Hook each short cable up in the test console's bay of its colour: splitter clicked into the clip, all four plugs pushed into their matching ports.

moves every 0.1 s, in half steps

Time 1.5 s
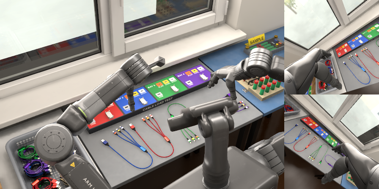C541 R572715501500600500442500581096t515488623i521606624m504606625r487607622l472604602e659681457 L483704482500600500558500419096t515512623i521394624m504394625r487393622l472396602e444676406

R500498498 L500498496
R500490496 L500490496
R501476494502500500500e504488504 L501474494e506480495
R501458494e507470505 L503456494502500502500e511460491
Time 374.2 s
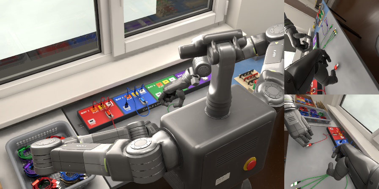C541 R529761530496596474401500516008t517530606i518564608m506543574r490540566l478539559e626683541 L505775495474592530424500435017t517476607i517431607m506457574r490460566l478461559e428719432

R458514454487452493500t500498500 L516500500525510510500
R451516446485442493500 L518500502531514513500i500505500
R446518439482436496500 L520500504533514513500t500498500i500504500
R446518437482436496500 L520500504533514513500
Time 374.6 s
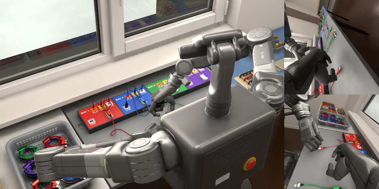C541 R520764519513593466403505477011t517529606i518566608m506543574r490540566l478539559e609692546 L509775496471581550419507442009t517471607i518437608m506457574r490460566l478461559e430726429

R446520437481438494500e380550505 L516500502527512512500t500498500
R446520437481436494500e369548494 L512500501521508508500t500500499i500502499
R448528439484438496500e368552480 L506500501512504503500t501495497i501507497m500500498r500500498l501499498
R453538444486444495500e374554468 Lt501500500i500501500m500500501r500500501l501500500
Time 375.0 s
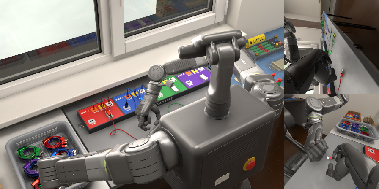C541 R511768508531588463420503440011t517529606i518566608m506543574r490540566l478539559e583703545 L511775497470571563415510448007t517469606i518439607m506457574r490460566l478461559e432731427

R470548463490464497500e413548470 Lt501494498i501505498m500500499r500500499l500500499
R488550483496484498500 L502498498t500501502i499496502m500500501r500500501l500500501
R502532498
hold
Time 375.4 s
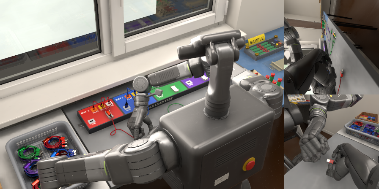C541 R506778502541585466435501424011t517529606i518566608m506543574r490540566l478539559e571711540 L511775498471571564415511449004t518467606i518440607m506457574r490460566l479461559e432731427

Lt500501500
hold
hold
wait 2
R502496502 L502498500
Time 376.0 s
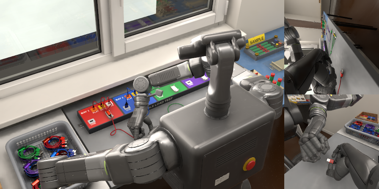C541 R506778502540585466435501424011t517529606i518566608m506543574r490540566l478539559e571711540 L511775498470571564415511449005t518468606i518438608m506457574r490460566l479461559e432731427

hold
hold
hold
R497506494500502500500t500497500i500503500 L493514507t500495500i501505500
R495516490500504500500 L483528514
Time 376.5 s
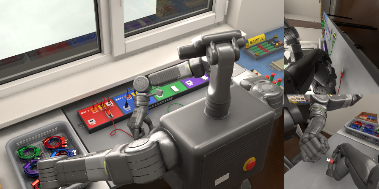C541 R505779502540585466434501425012t517528606i518566608m506543574r490540566l478539559e571711540 L511776498470571564415511449004t518467606i518439608m506457574r490460566l479461559e432731426

R493526487500506500500 L481538514i501505500e497498490
R493532487500506500500 L487540509i501505500
R495530490 L492532505i500505500
R500524496 L498522500t500499500i500505499
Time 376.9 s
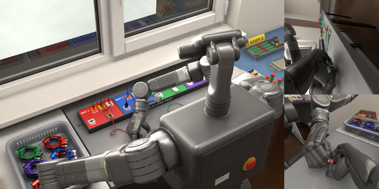C541 R504784500539585464432501427015t517526606i518569608m506543574r490540566l478539559e570715538 L508783501470571564415511449000t518463606i519445608m506457574r490460566l479461559e432732424

R500514500 L500508500t500498500
R500510500 Lt500498501
R502506500i499500500 Lt501498501i500501500
R502506500 Lt501497501
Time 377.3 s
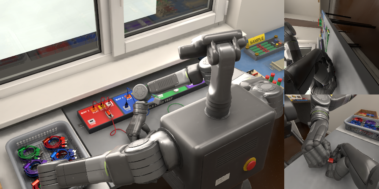C541 R503787500539585464432500427015t518526606i518568607m506543574r490540566l478539559e569716538 L507784501471571564415511449000t516459605i519448608m506457574r490460566l479461559e433732424

Rt499499500i499501500 Lt502500501
Rr501499500 Lt502498499i501505497m500500499r500500499
Lt503493496i502510494m500500497r500500497l500500498
Rt499503501i500498501 Lt504488492i503514490l501500497
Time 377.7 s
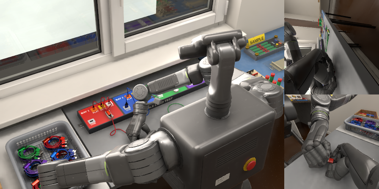C541 R503787499539585464432500427015t518525606i517567607m506543574r491540566l478539559e569716538 L507785501471571564415511449000t516459605i520449607m507457572r490460564l479461558e433732424

Rt499504501i500496501 Lt504489494i503512492m500500497r500500497
Rr499501500 Lt503494497i501507496m500500497r500500497l501499497
Rt499504500i500496501 Lt502499499i500502498m500500497r500500497
Ri500496501 Lt502500500i500501499m500500497r500500497l500500498
